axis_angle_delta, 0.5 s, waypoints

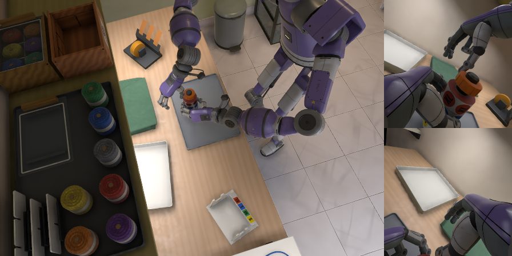R 591 -17 170, 0 0 -100, 100 8 0, 58, tips 15 10 124, 24 83 125, 6 83 125, -10 41 66. L 520 -11 100, -6 -90 -43, -100 6 0, 53, tips 15 -11 124, 24 -80 125, 6 -80 125, -10 -42 56. Base. Camera 801 662 1265, -17 -43 -89, -87 50 -7

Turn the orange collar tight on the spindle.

right position: -5.7 -0.8 0.0; rotation: 0.35 -0.82 0.45 0.2; gripper: 5.9; thumb: 0.0 0.0 0.0; index: 0.0 -0.1 0.0; middle: 0.0 -0.1 0.0; ring: 0.0 0.0 -0.1
left position: 0.0 0.0 0.0; gripper: 3.9; thumb: 0.2 -2.6 -0.4; index: -0.1 1.2 -0.2; middle: 0.0 1.3 -0.3; ring: 0.0 0.0 0.0
base: 0.0 0.0 0.0
